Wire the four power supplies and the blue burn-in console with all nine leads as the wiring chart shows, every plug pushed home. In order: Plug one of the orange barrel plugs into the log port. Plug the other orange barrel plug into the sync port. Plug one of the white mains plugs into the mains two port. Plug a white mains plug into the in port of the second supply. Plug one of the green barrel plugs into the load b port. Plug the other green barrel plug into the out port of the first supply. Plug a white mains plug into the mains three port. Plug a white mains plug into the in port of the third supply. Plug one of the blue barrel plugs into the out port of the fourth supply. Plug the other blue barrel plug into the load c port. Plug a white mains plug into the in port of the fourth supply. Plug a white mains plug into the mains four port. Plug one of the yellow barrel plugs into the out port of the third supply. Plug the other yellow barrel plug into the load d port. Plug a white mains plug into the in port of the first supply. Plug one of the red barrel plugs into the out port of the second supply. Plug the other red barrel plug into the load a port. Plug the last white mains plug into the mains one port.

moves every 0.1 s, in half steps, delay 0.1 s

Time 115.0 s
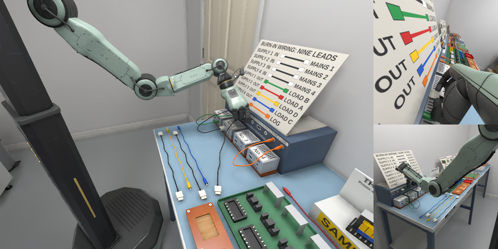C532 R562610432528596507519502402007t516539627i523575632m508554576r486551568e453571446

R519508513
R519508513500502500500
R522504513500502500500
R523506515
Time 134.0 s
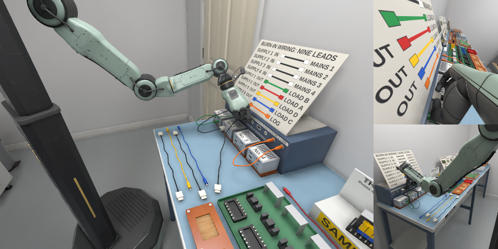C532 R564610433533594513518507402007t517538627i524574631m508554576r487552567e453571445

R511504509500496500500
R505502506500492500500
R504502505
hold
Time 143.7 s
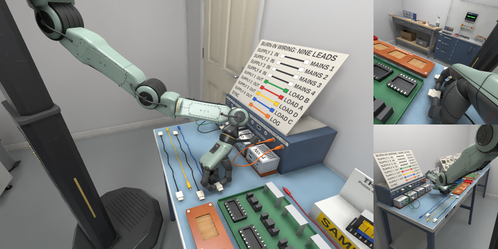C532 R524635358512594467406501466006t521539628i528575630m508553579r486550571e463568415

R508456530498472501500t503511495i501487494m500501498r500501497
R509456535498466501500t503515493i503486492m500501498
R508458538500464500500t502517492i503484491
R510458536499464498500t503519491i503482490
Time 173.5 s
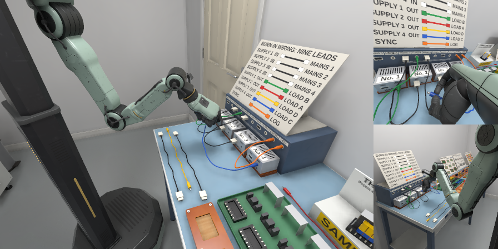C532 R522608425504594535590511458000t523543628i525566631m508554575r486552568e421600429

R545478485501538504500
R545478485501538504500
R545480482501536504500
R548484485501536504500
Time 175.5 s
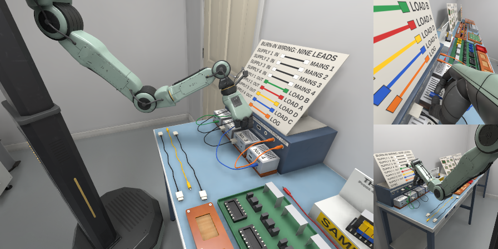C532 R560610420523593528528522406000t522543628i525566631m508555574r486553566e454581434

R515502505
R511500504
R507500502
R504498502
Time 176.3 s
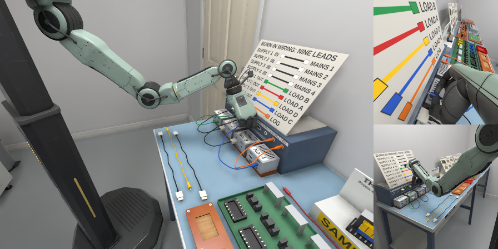C532 R565610421522594527526521406000t522543628i525566630m508554575r486552566e458577435

Rt502516491i502483489
Rt503518490i500481487
Rt505520488i503480485
Rt505521488i505479485
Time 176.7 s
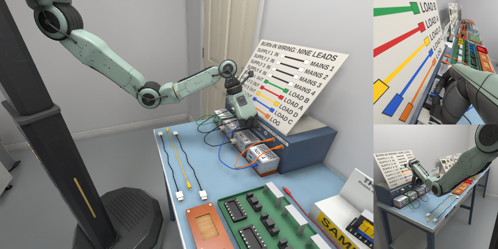C532 R565610421522594527526521406000t521543628i525566631m508554576r486552567e458577435

hold
R505500503
R509500508500502500500
R512500511500504500500
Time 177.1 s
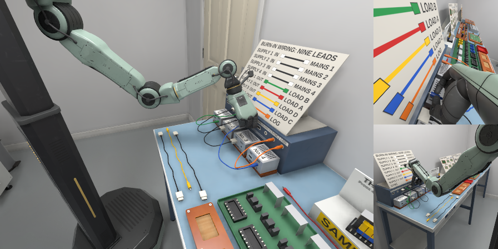C532 R565610421522594527526521406000t521543628i525566631m508554576r486552567e458577435

R516498513500506500500
R519498513
R519498513500502500500
R516498513
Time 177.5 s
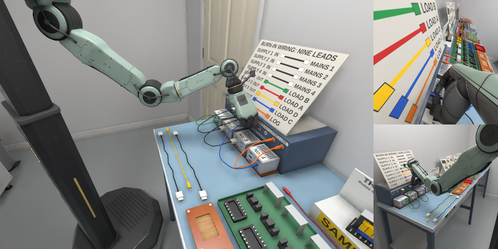C532 R566610422523594527523522405000t521544628i525567631m508554576r486552567e460575436

R516498513
R512498511
R507500505499496498500
R505500503
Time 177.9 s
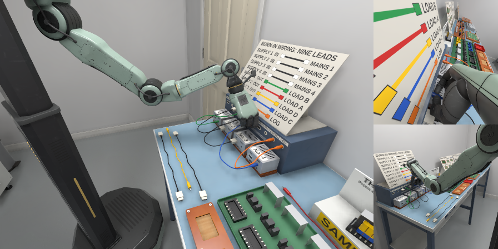C532 R567610422523594527521522405000t520544628i525567631m508554576r486552567e461574436

R504500502
R505500503
hold
Rt504519489i504481487
R503500503t502509496i502491495
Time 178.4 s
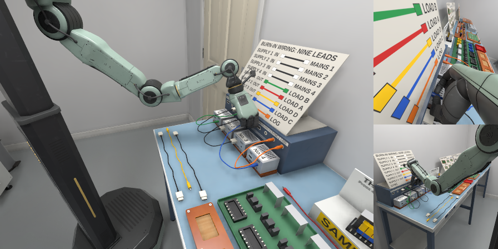C532 R567610422523594526523521405000t520544628i525567631m508554576r486552567e460575436

R500500500t500499500i500499500
R498500501i499500500
R498498501t500499500i500501500
R496488498t500499500
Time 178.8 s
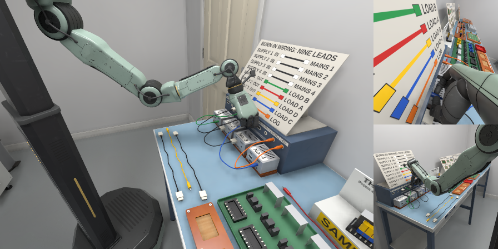C532 R566610422523594526523521405000t520542628i524568631m508554576r486552567e460575436

R493474495500502500500t500498500i500502500
R486462483500508500500t500495500i499506499m500499502r500499502
R480456467499516498500t501491502i498510499m500499507r500498506
R471454451496524498500t501489502i498511499m500498509r500499506
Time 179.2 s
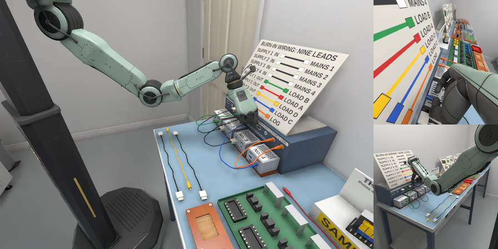C532 R564604419524594525519521404005t520539628i524573631m508553577r486551568e460575436

R465454441496530498500m500499509r500499507
R460466435494532500500t501498499m500500506r500499506
R457482429494534500500i500501500m500501504r500498505
R455504426496536501500r500499503
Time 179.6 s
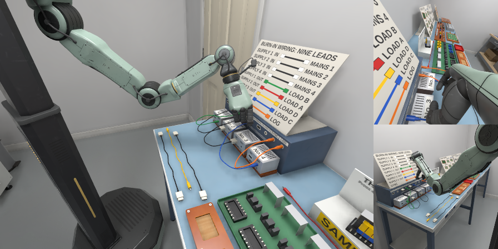C532 R556595405531594516497517402018t522530629i523582630m508552588r487549577e459576433

R455526423496536501500
R455538423493534501500
R456540424493534501500
R455542426493536501500
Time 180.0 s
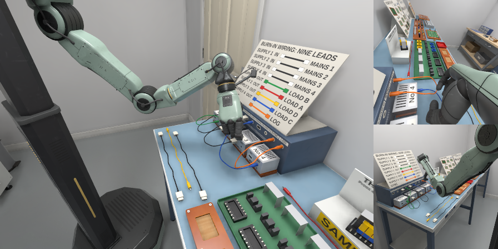C532 R546601387533594503471514405017t522531628i523582630m508553589r487548579e455579428

R455540423493536501500
R455542423494534502500
R456542424494534502500
R456540424494536502500
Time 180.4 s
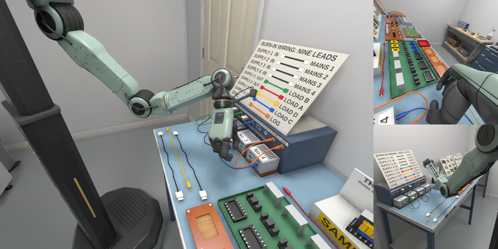C532 R536610369532594491446510416017t522531628i523582630m508553589r487548579e452581423

R455540426494536502500
R456540427494534502500
R456538430494534502500
R456534448494534502500
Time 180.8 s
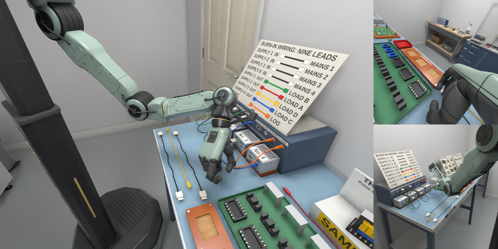C532 R526620352526594479425506434017t522531628i523582630m508553589r487548579e451580416

R455530475495536504500
R457522508495534504500
R459516532495532504500
R466520540497528503500
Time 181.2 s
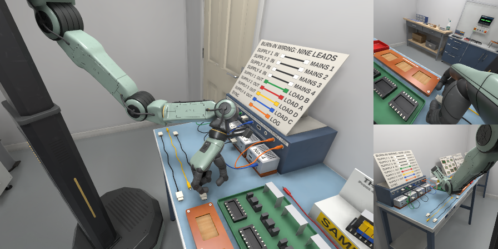C532 R516626349517594469410502456017t522531628i523582630m508553589r487548579e452579413

R473526536498522504500
R483520523500512503500
R494508508
hold
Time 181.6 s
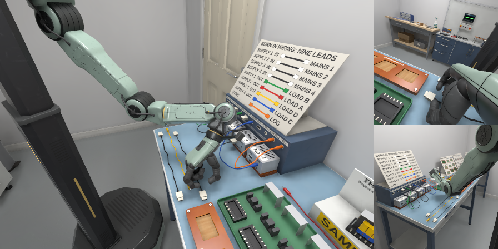C532 R511630355512593466405500468017t522531628i523582630m508553589r487548579e451580416

hold
R496512493501496502500
R493524485501492502500
R491528487500492500500
R495528491
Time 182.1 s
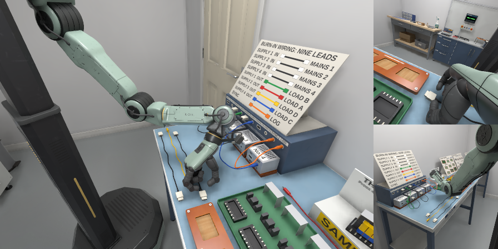C532 R510633353512594467406499465017t522531628i523582630m508553589r487548579e450581415

R497524497500498500500
R500518500
R500510500
hold
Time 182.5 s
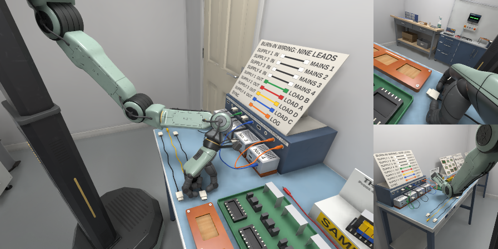C532 R509638352512594467407499463017t522531628i523582630m508553589r487548579e449582415

hold
hold
Rr500500501
Rt500503500i500497500
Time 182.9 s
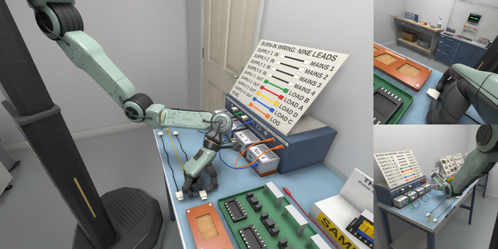C532 R509638352512594467407499463017t522531628i523582630m508553589r486548579e449582415

Rt500505500i500495500
hold
Ri501495500
Ri501495500
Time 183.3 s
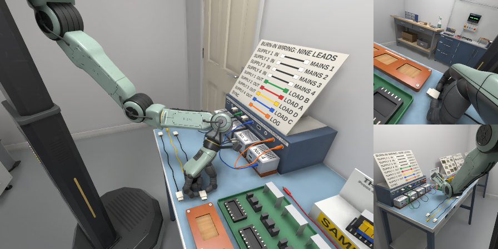C532 R509638352512594468407499463011t522535629i523578630m508553589r486548580e449582415

Rt500498500i500499500
Rt501505497i501494497m500500499r500500498
Rt502515493i503486492m500500496r500500496
Rt503522490i504480489
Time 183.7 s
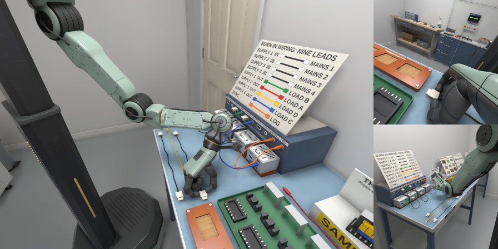C532 R509638352512594468407499463009t522535628i524575630m508553589r486548580e449582415

Rt502519492i503482490m500500496r500500496
R501494502499498498500t503521490i504479489m500500496r500500497
R501476504499496498500t502518492i504482491m500500496r500500497
R504460507500490500500t502514494i503485493m500500496r500501497
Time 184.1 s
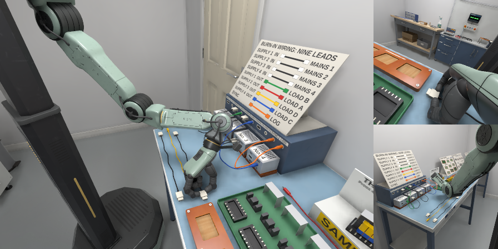C532 R509638352513594467407499463007t522537628i524574630m508553583r487548574e448582415

R509454511500484500500t501510496i501490495m500500496r500501497
R513454515500476500500t502512495i499488493m500500497r500501497
R516456518500470500500t502514493i502486492m500500497r500501497
R518460521500466500500t502517492i503484491m500501497r500501497
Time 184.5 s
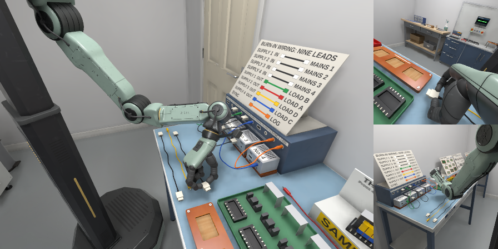C532 R511628355517594470413500451007t522537628i524574631m508553578r486549571e446585418

R521462524500466500500t503519490i504481489r500501498
R523466527498466501500t503521489i504479487r500502499
R528472529499464498500t503522489
R529478531499464498500t503519491i504481489r500501499
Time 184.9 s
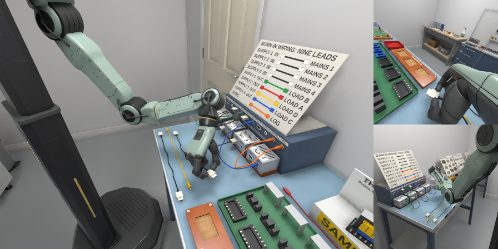C532 R516619360524594475429500430008t522537628i524574631m508554575r486551568e442588422

R530482529500466500500t502515493i502485491
R532484531500466500500t502511495i501489494m500501499r500500499
R532486531500466500500t502510496i502490495
R533484532500464500500
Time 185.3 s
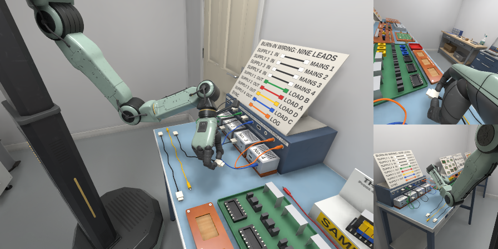C532 R524615367530594482450499413008t523537628i524574631m508554575r486552567e439591425

R533484532500464497500t501510496m500499501
R532484531500466497500
R532484531500466500500t501512495i502488494r500500501
R530490532500464500500t501510496i501490495
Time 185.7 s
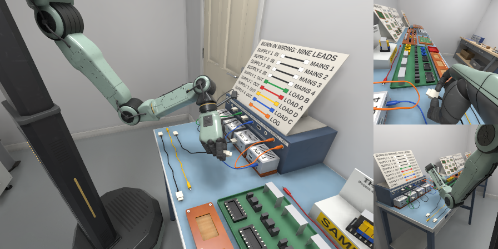C532 R531612375534594491475499403008t523537628i524574631m508554575r486552566e437592427

R527498532502464499500
R519510531502464499500t502512495i502488494
R512524532500464497500t502515493i503486492
R509542532500466497500t502517492i503484490
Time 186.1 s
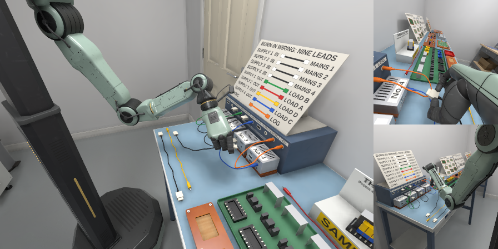C532 R537611382534594501503500400008t523537628i524574631m508554576r486552567e435593428

R516558531502468499500t502519491i503481489
R528562521500474500500t503521490i505480488
R544552499500486500500t503522489i501479486
R547538481502496499500t504523488i499478486
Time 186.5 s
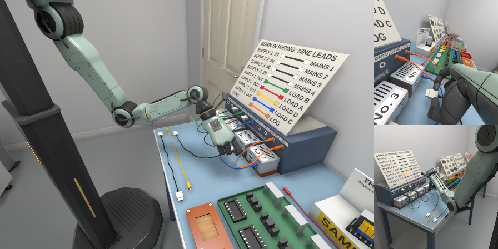C532 R541623389533594509527499404007t521538628i530573631m508554576r486552567e430596428

R536522469i505477486
R522512470
R508504485
Rt503523488i505478487
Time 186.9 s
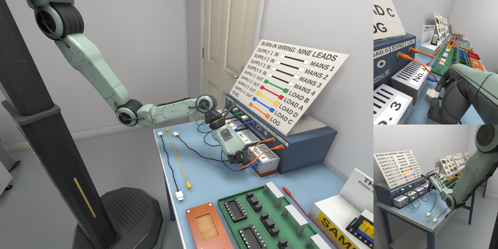C532 R550629384533594510529500404008t522537629i524574631m508554576r486552567e436593426

Rt502519491i503481490m500501499r500500499
Rt502515493i503485492m500501498r500501498
R503500500t501512495i502488494
R508500501500496503500m500499500r499500500
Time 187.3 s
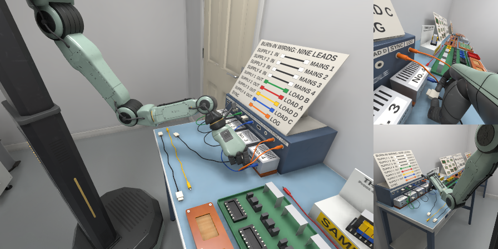C532 R550629384534594510529500404008t522537629i524574631m508555575r486552566e436593425

R513500502497494505500m500500501r500499501
R514500504497494505500
R512500505498494504500
R511498504t502514494i503485493m500500501
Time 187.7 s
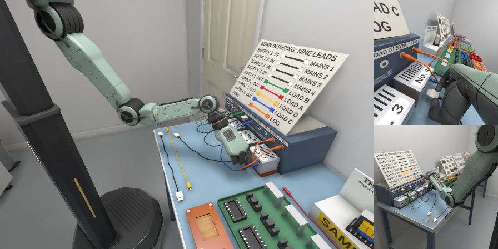C532 R552629384530595509532499405008t522537629i524574631m508554575r486552567e438591425

R510500502
R510500502
R511500504500502500500t502517492i503483491
R511502504500508500500t503519491i504481489
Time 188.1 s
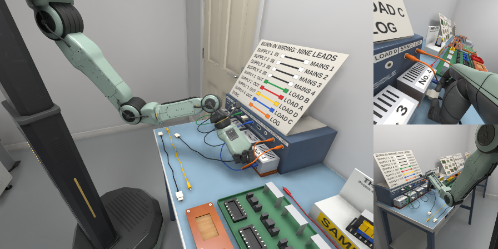C532 R554629385530595509533499406008t522537629i524573631m508555576r486552567e440590425

R511502504500510500500t503522489i504479487
R508500503500506500500t504524488i505477486
Rt504525487i505476485
hold
